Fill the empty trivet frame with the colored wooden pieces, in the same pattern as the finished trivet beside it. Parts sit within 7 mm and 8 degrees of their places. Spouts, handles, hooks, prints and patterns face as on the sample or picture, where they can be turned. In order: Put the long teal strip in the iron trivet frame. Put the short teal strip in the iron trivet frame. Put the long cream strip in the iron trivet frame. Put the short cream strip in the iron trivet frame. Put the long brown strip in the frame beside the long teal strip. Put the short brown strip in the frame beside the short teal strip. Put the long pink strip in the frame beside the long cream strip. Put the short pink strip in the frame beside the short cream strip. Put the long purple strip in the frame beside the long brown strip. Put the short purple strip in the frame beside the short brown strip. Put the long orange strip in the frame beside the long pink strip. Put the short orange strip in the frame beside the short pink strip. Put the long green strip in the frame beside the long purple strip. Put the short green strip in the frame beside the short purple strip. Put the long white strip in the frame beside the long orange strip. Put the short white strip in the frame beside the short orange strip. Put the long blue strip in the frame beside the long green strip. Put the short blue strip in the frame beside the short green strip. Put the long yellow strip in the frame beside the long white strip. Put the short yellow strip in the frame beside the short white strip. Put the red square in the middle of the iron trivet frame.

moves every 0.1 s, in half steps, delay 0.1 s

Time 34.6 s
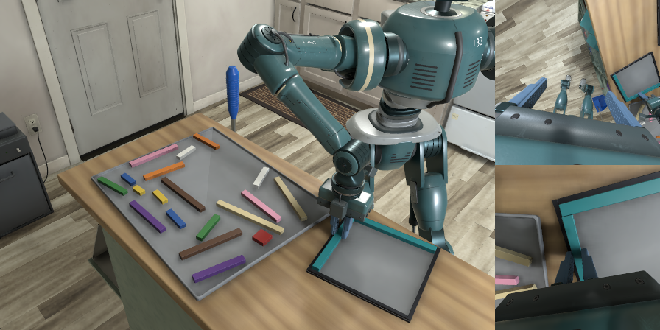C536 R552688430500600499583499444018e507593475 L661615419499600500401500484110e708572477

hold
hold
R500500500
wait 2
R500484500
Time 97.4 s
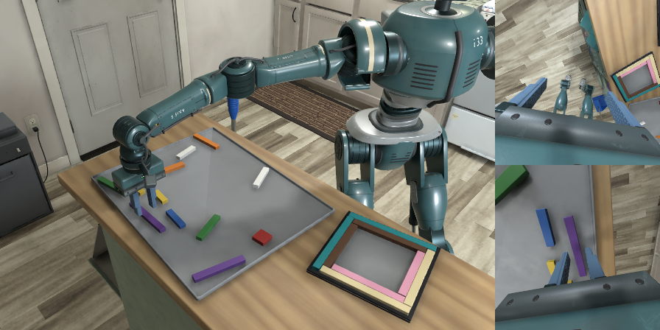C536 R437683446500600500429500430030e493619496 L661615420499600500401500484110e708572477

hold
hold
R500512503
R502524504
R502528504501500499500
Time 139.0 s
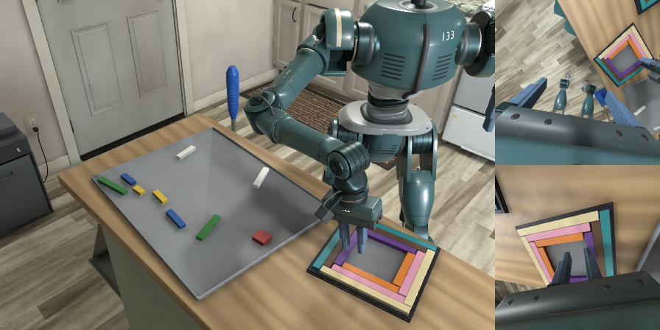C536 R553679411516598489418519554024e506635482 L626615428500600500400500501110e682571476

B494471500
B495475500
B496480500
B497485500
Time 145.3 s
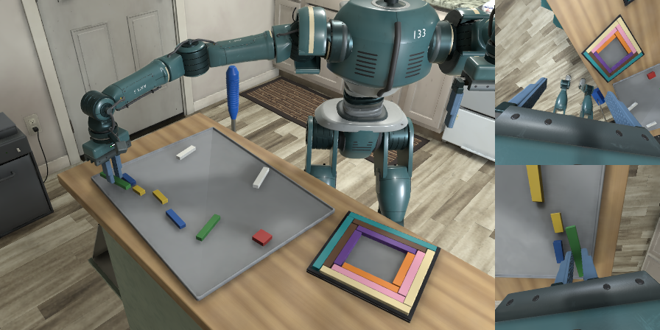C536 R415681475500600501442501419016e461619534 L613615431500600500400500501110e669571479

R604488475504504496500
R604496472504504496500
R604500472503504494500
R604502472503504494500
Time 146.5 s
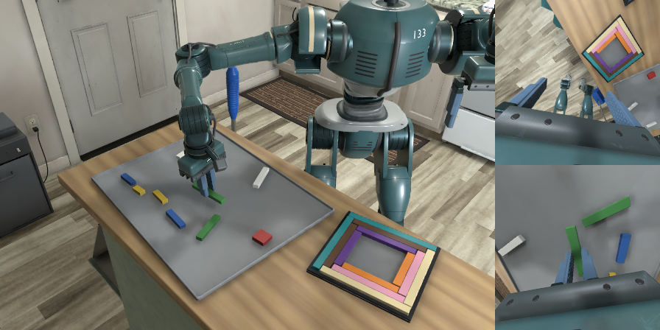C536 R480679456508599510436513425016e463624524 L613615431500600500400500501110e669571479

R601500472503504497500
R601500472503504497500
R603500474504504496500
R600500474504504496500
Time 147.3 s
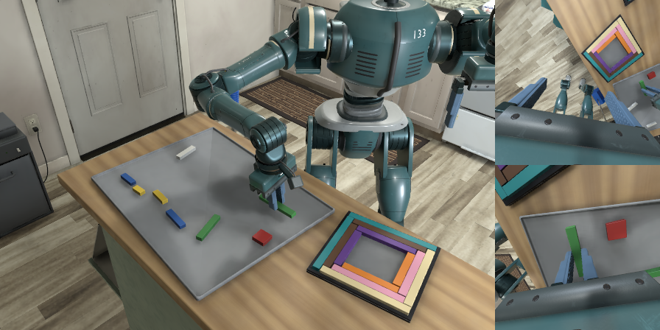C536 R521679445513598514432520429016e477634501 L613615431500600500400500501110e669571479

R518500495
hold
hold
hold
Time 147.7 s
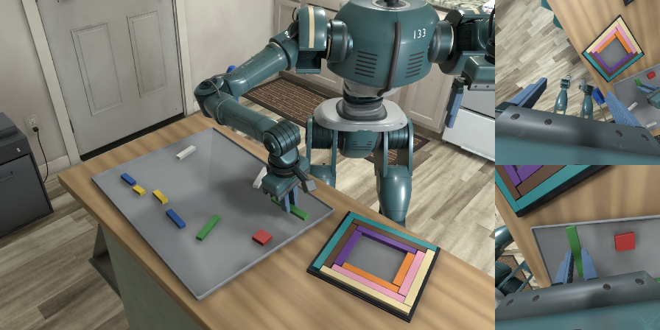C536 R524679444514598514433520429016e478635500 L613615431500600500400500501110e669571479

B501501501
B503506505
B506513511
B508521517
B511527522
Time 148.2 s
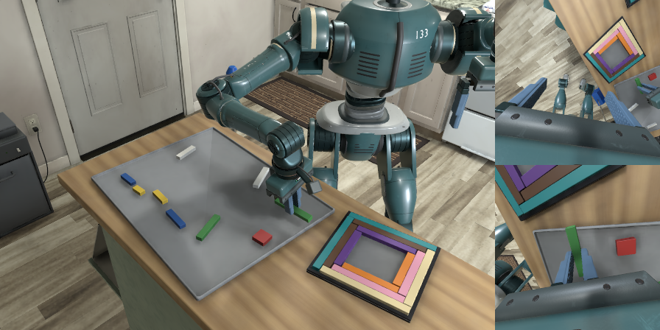C536 R530679441514598515434520427016e484635494 L619615430500600500400500499110e676571479

B513532525
B514534526
B513534526
B513533526
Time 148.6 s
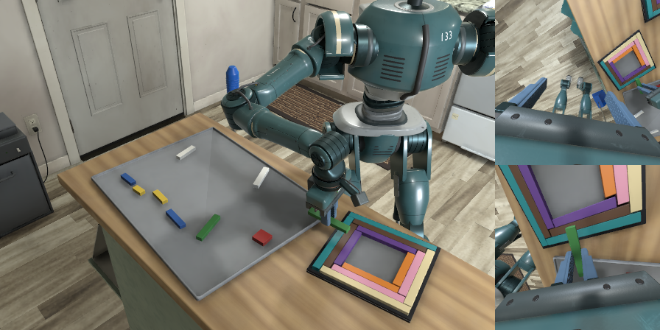C536 R553679431512598516440520423016e503635480 L642615426500600500400500492110e696571480

B512530524
B510525520
B508519515
B505512510
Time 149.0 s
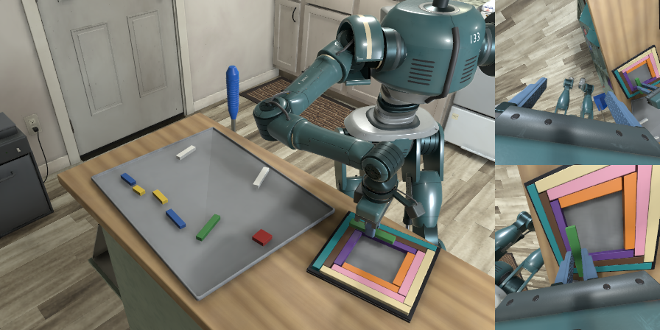C536 R574679423511598517445520419016e519635470 L663615425499600500401499485110e711571482

hold
hold
R497500500
hold
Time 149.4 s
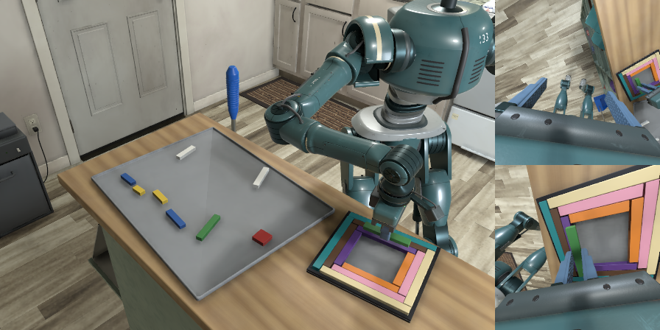C536 R577679422511598517446520418016e521635469 L666615425499600500401500484110e713571482

hold
R501514499
R500526497
R500520497501502501500
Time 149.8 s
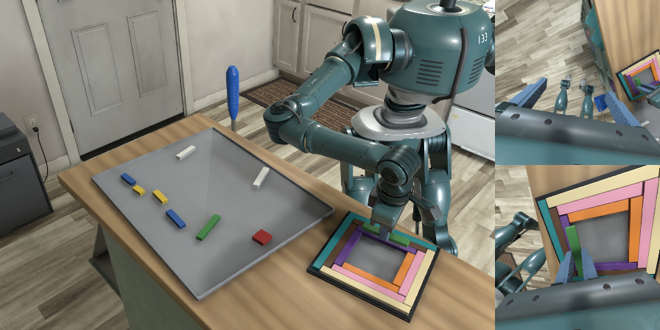C536 R577681422511598517446520418016e521636469 L666615425500600500401500484110e713571482

hold
R500500500
hold
hold
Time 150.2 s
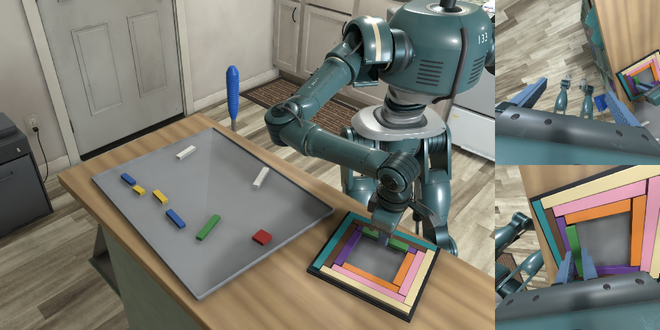C536 R577682422510598517445520419016e522636469 L666615425499600500401500484110e713571482

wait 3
R500508500
R501518501
R501524501
R500522500
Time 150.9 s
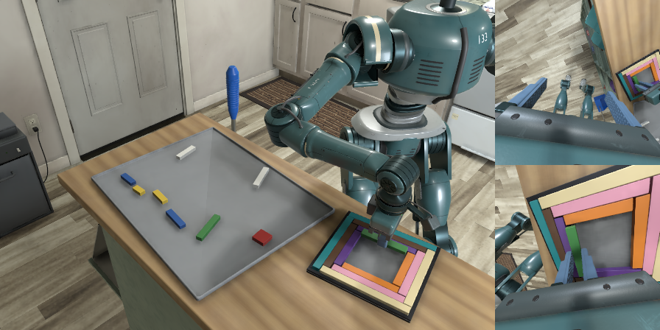C536 R577686422510598517445520419016e522637469 L666615425499600500401500484110e713571482

R503516503499498499500
R504508507
R503502506500500500500
R500500503501500499510
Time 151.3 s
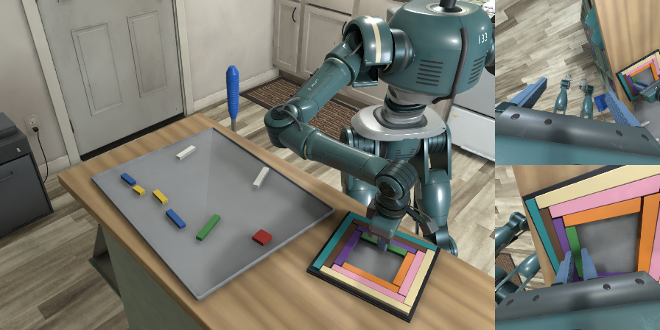C536 R577688422511598516446520418016e521638470 L666615425500600500401500484110e713571482

R501500501501500499508
hold
R500500500
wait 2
R500488500
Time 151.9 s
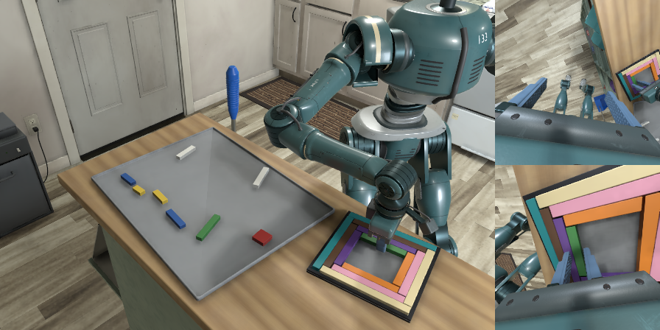C536 R577688423511598517446520418024e521638470 L666615425499600500401500484110e713571482

R497476500501502501506
R480470503501508501500
R459470505500516503500
R437470509502526504500
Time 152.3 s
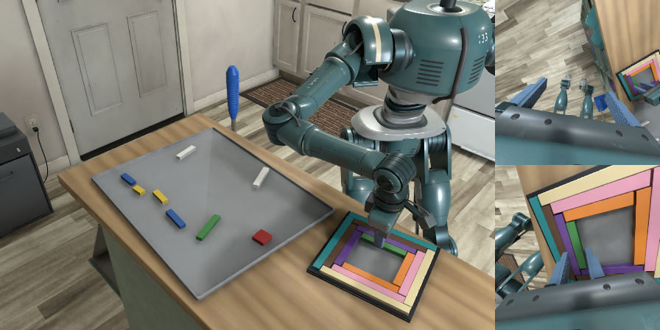C536 R573682423511598517441520422030e518635472 L667615425499600500401500484110e713571482

R420476512502534504500
R413486513502536504500
R411496512500536506500
R414500512502536507500
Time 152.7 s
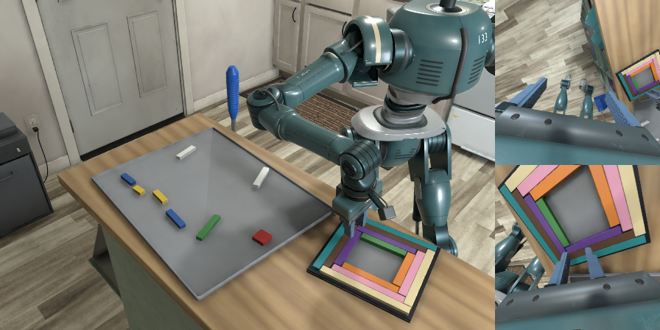C536 R555679426512598514422518440030e509630482 L666615425499600500401500484110e713571482

R414500512502536507500
R411500512500536506500
R411500512500536506500
R411500512500538506500
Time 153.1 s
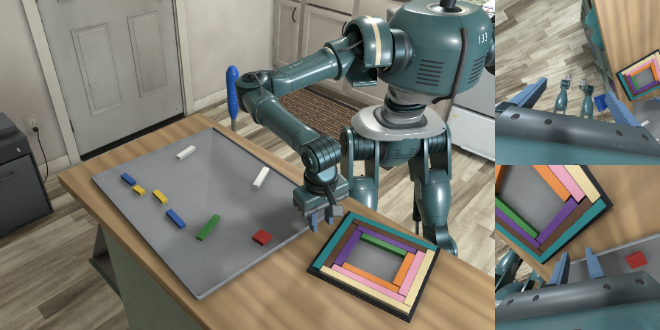C536 R536679429511599512408515463030e502624492 L666615425499600500401500484110e713571482

R413500510499536507500
R413500510499536507500
R413500510499536507500
R410500511497536506500
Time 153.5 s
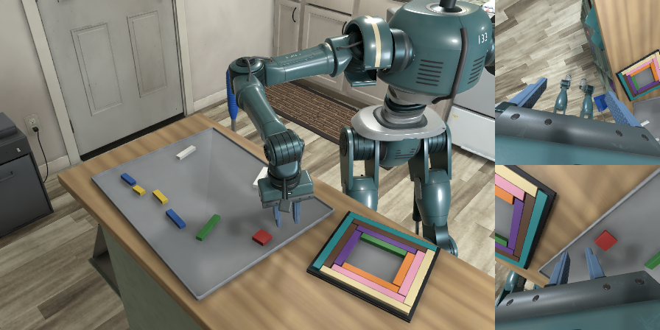C536 R517679431509599508401510489030e498619501 L666615425499600500401500484110e713571482

R411500512497536506500
R411500512497536509500
R413502510497536509500
R413506510497536509500
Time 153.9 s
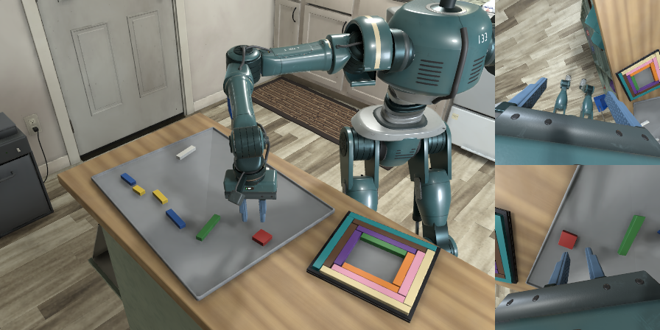C536 R498679434506600504401505516030e496614506 L666615425499600500401500484110e713571482

R413508510496534507500
R417514509496532507500
R427518510496528507500
R446516507497522506500
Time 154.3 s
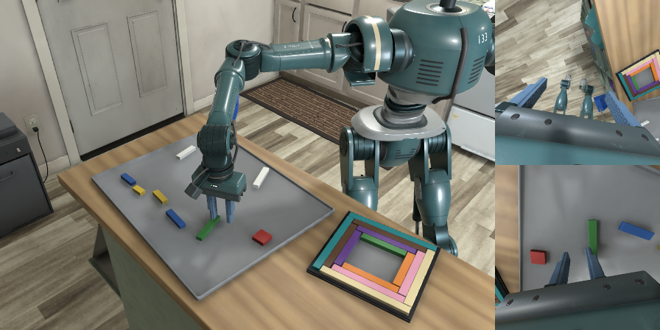C536 R481682436502600501408501539030e496613508 L666615425499600500401500484110e713571482

R466510504499514504500
R484506502
hold
R500500500500500500500
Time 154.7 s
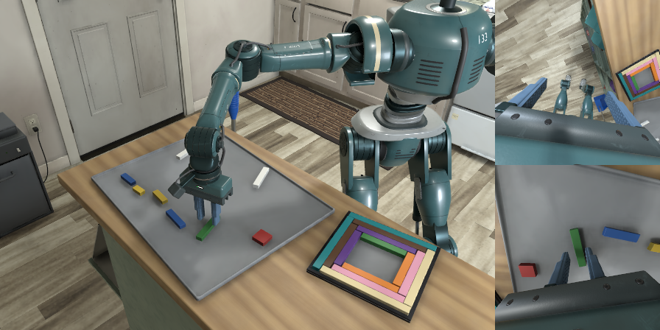C536 R476683437500600500411500545030e496613508 L666615425499600500401500484110e713571482

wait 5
R499512501
R499524501
R499528501
R499522501
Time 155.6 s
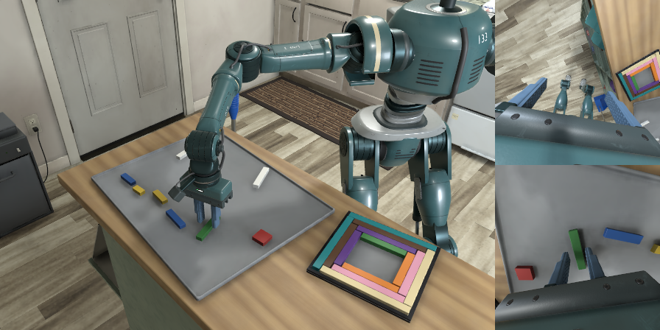C536 R476687437500600500411500545030e496614508 L666615425500600500401500484110e713571482

R500512500
hold
R500500500
R500500500500500500480
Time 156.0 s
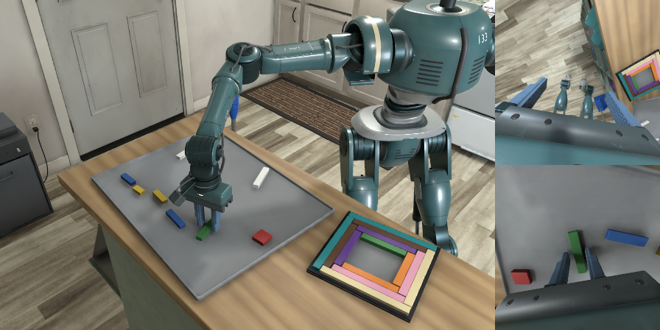C536 R476689437500600500411500545030e496614507 L666615425499600500401500484110e713571482

hold
hold
hold
hold
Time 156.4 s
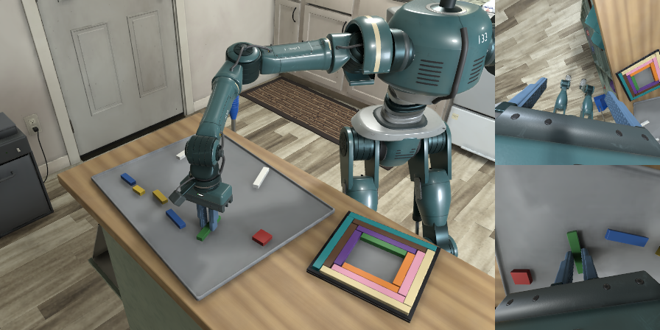C536 R476689437500600500411500545016e496614507 L666615425499600500401500484110e713571482

R500500500500500500494
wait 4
R500484500
R503470500
R524462495501502501500
R549466489503502503500
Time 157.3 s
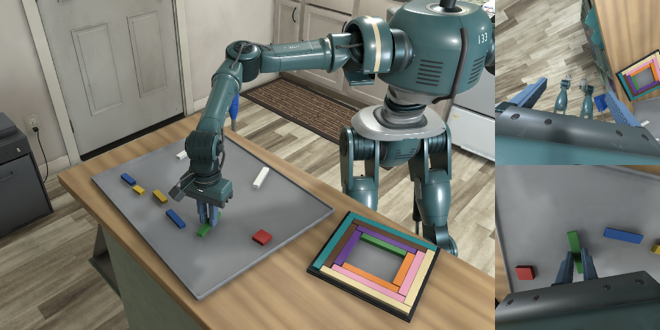C536 R478684437500600500411499545016e496613508 L666615425500600500401500484110e713571482

R575472483503502506500
R594480479503504506500
R604490478503504506500
R604496478504504504500
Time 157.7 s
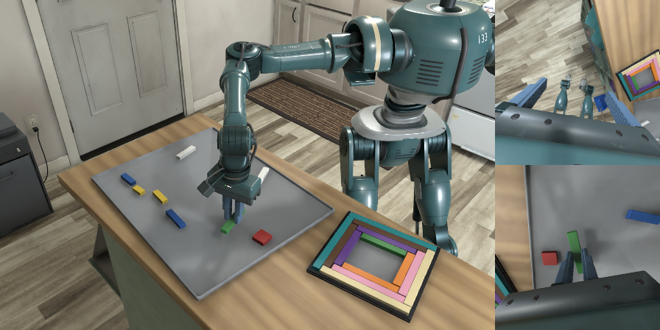C536 R496679433495600503412494547016e497615506 L666615425500600500401500484110e713571482

R604500478504504504500
R603500476504504507500e517534450
R603500476504506507500
R604500475503506506500
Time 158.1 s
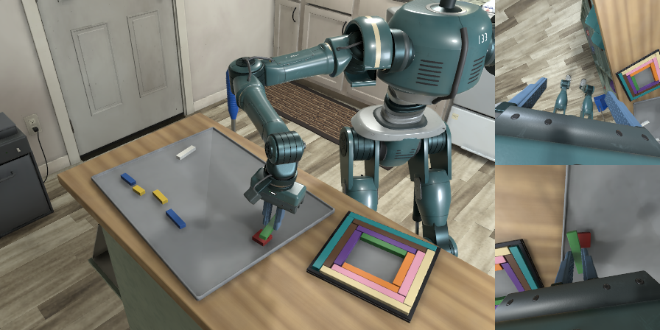C536 R519679427491599506414489550016e500622496 L666615425500600500401500484110e713571482

R604502478503504506500
R604500478503504506500
R603500476504504507500
R603502476504504507500
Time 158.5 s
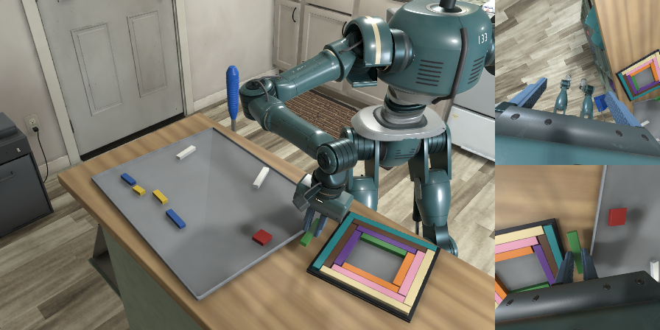C536 R541679422486599509417483553016e509630481 L666615425500600500401500484110e713571482

R594512479503504506500
R583520483503504503500e551510447
R561518486503502503500e537496461
R539512491e525494474
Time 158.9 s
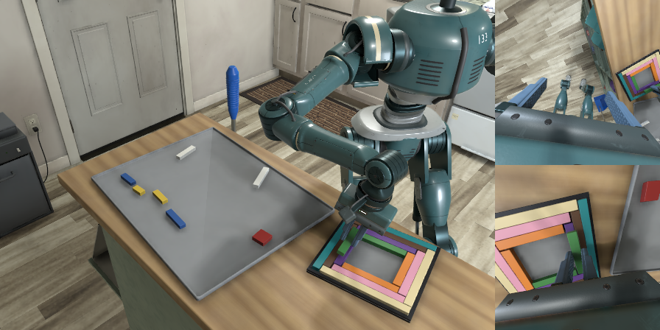C536 R559682418483598512419479554016e520633469 L666615425500600500401500484110e713571482

R520508497e511496488
hold
hold
hold
hold
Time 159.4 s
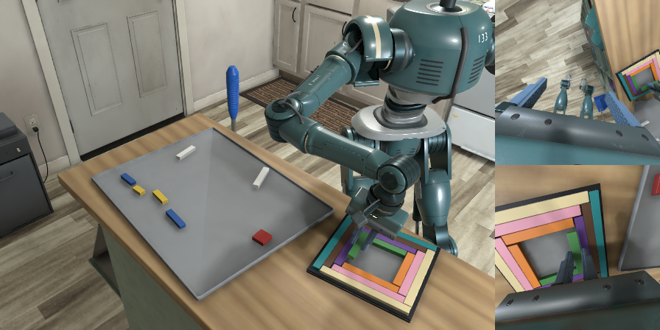C536 R561683418483598512419479554016e521633468 L666615425500600500401500484110e713571482

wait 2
R500508497
R500516497
R501522499
R501522499
R497516503
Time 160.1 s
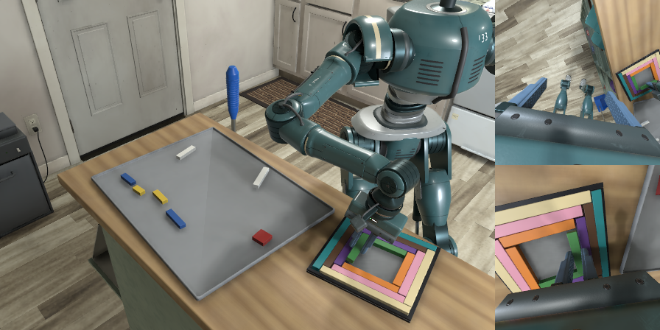C536 R561686417483598512419479554016e522634468 L666615425499600500401500484110e713571482

R493508504
hold
R499500501500500500510
R500500500501500501508
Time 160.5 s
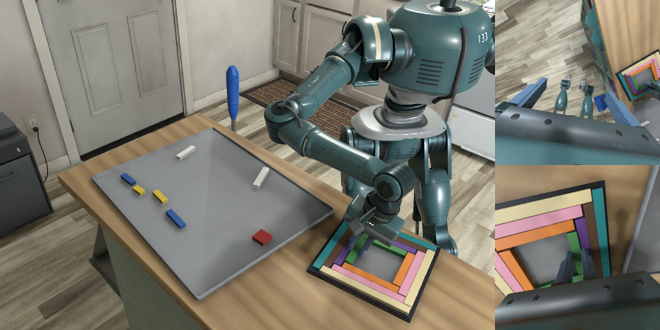C536 R560688418483598512419479554016e521634469 L666615425499600500401500484110e713571482

hold
R500500500
hold
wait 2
R500488500
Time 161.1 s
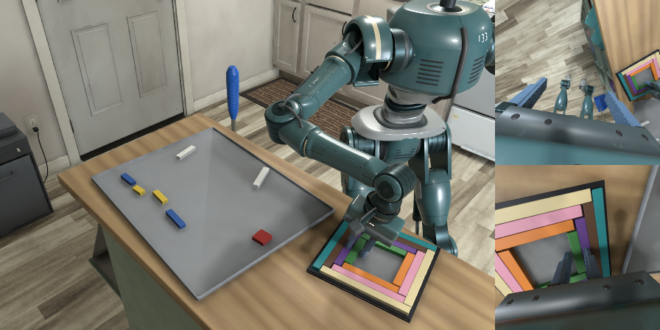C536 R560688418482598512419478554024e521634469 L666615425499600500401500484110e713571482

R497476503500500500506
R485470519499498499500
R471470539497496497500
R453472560497496494500
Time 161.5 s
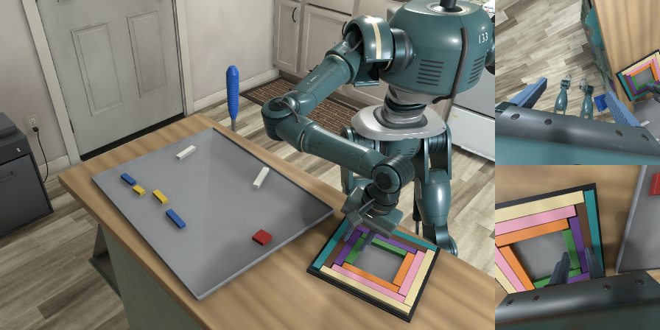C536 R557682422483598511418480553030e517632472 L666615425499600500401500484110e713571482

R441476576498494493500
R437486583498492493500
R437496583498492493500
R437500583498492493500
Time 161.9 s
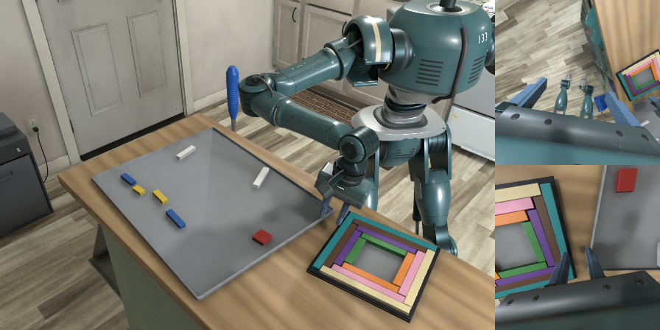C536 R546679436487599508415485550030e505626486 L666615425499600500401500484110e713571482

R437500583498492493500
R438500582498494493500
R438500582498494493500
R438500582497492494500e495424612
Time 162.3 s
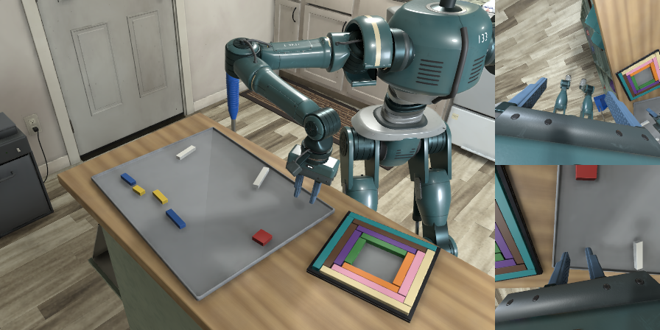C536 R531679456492600505411491545030e495608515 L666615425499600500401500484110e713571482

R437500583497492494500e507428614
R437500583497494492500e519434610
R437504581496494493500
R442512575497494494500
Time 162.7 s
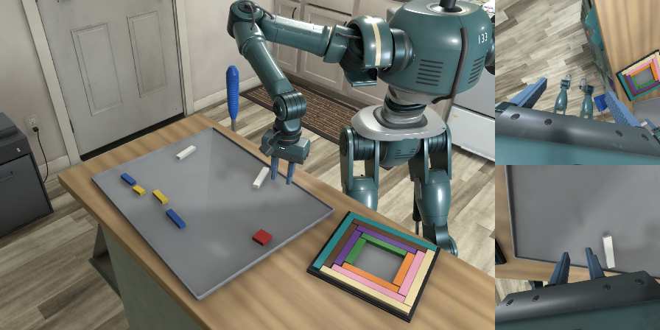C536 R517680474497600502408496540030e499593539 L666615425499600500401500484110e713571482

R449520565498494496500
R461518549498496496500
R475512532499496499500
R488506516500498500500
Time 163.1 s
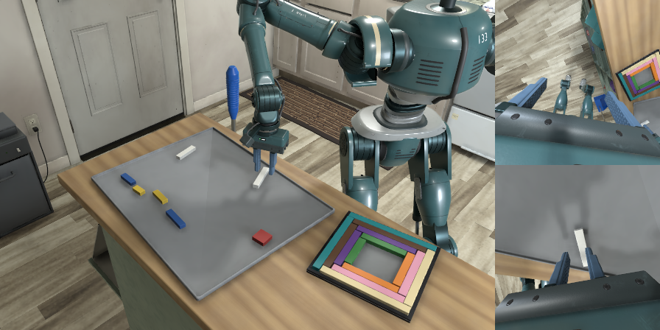C536 R509683485500600500407500537030e504588549 L666615425499600500401500484110e713571482

R496502504
hold
hold
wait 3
R497512500
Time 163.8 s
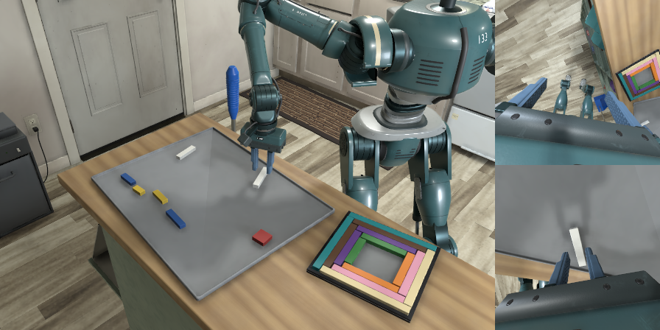C536 R509683486499600500407499536030e504587549 L666615425499600500401500484110e713571482

R494524500
R497526500
R500520500
R500512500
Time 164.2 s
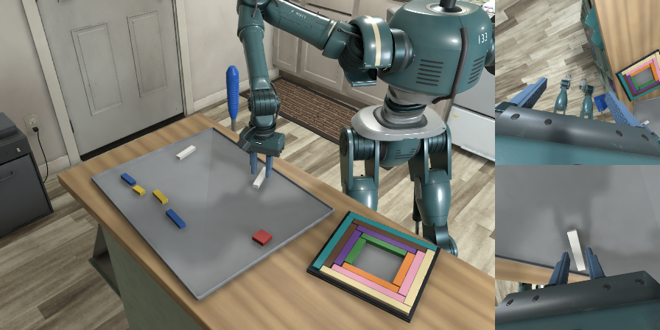C536 R508688486500600501407499536030e503589547 L666615425500600500401500484110e713571482

Re497510506
hold
R500500500499500499480
hold
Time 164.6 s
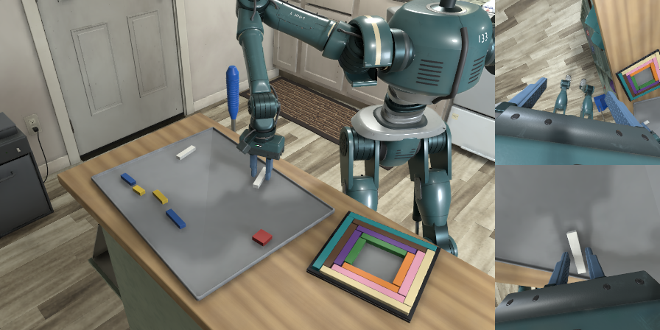C536 R508689486500600500407499536030e502590547 L666615425500600500401500484110e713571482

hold
hold
hold
hold
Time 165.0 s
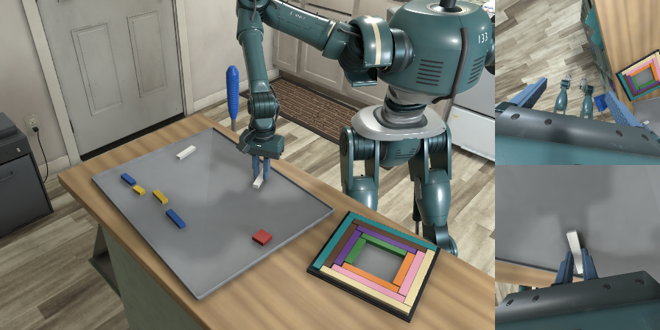C536 R508689486500600500407500536016e502590547 L666615425499600500401500484110e713571482

R500500500500500500494
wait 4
R500484500
R503468497
R514464483499492501500
R527468463499482501500
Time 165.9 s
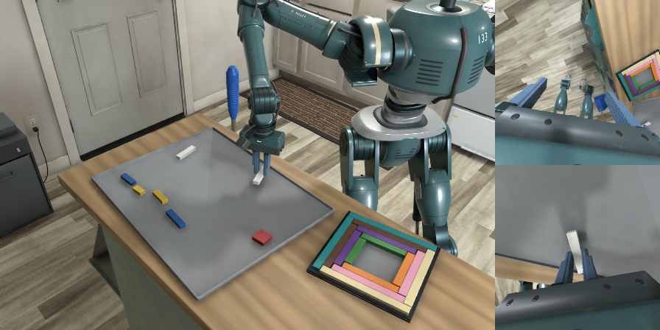C536 R509683485500600499406500535016e503589549 L666615425499600500401500484110e713571482

R541474442497472503500
R551480430496466504500
R558488422496462504500
R556496421496462504500
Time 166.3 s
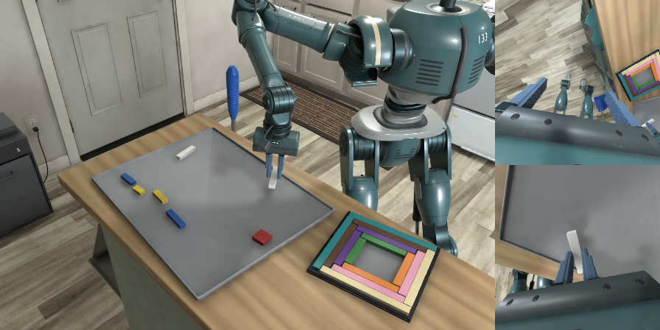C536 R519679470497600497401498512016e499594538 L666615425500600500401500484110e713571482

R556500421496462504500
R556502421496462504500
R556500421496462507500
R556500421496462507500
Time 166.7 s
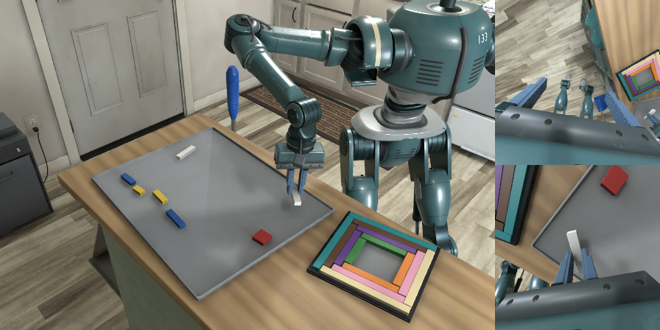C536 R531679453495600493402494483016e495605519 L666615425500600500401500484110e713571482

R556500421497464506500
R556500421497464506500
R556500421496462507500
R556500421496462507500
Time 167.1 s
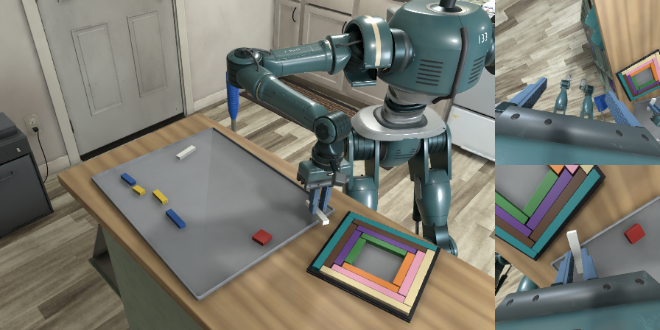C536 R543679436492599490410489457016e499620499 L666615425500600500401500484110e713571482

R558500419496462507500e541544417
R558500419497464509500e546532417
R556500421497464509500e553530421
R555502422497464509500e556526427
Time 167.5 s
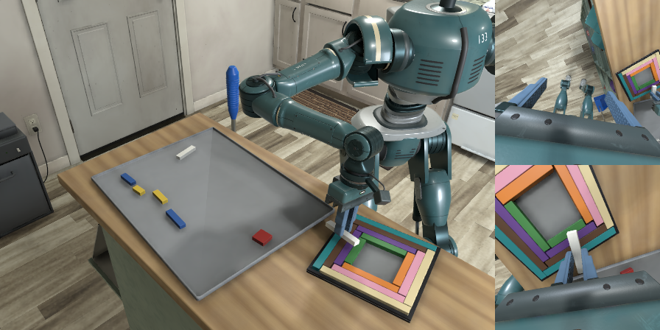C536 R556679419490599486426483435016e509628481 L666615425500600500401500484110e713571482

R552510428497466509500
R547518437499470507500
R534516453499478504500
R521512470497486503500
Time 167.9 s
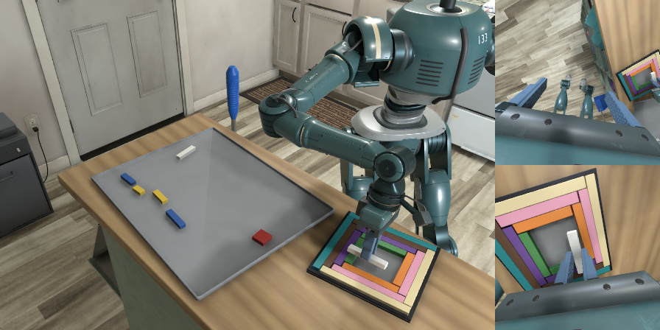C536 R565682406488598484443480420016e520632469 L667615425499600500401500484110e713571482

R508504486499492501500
R504502496
R500500500
hold
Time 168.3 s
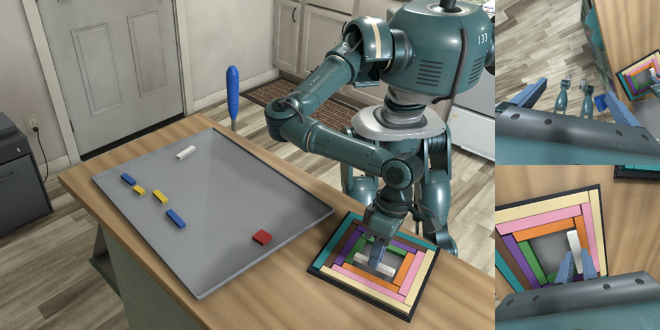C536 R567682404488598483446479418016e521632468 L666615425500600500401500484110e713571482

hold
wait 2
R501508501
R503518500
R503524500
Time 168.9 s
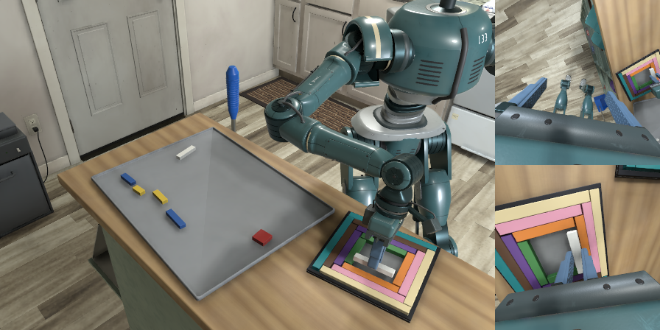C536 R567684404488598483446479418016e521633468 L666615425499600500401500484110e713571482

R501522499
R498516496
R496508493
hold
